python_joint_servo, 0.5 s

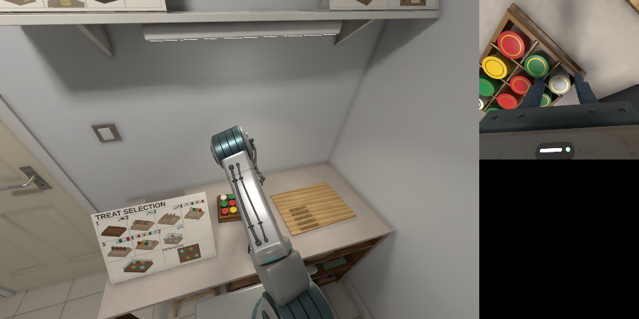R joints -12 56 -25 105 48 29 2, 549 -65 50, 1 0 -100, -74 -67 -1, 50. Torso joints 594. Base. Head -14 40. Camera 6 129 855, 74 -19 -64, -24 -97 0
arm.servo_j([-0.206, 0.981, -0.437, 1.841, 0.831, 0.498, 0.027])
arm.gripper.move(0.050)
torso.move(0.594)
base.move(0.000, 0.000, 0.000)
head.move(-0.245, 0.698)

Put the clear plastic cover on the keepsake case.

arm.servo_j([-0.258, 0.904, -0.452, 1.799, 0.709, 0.575, -0.037])
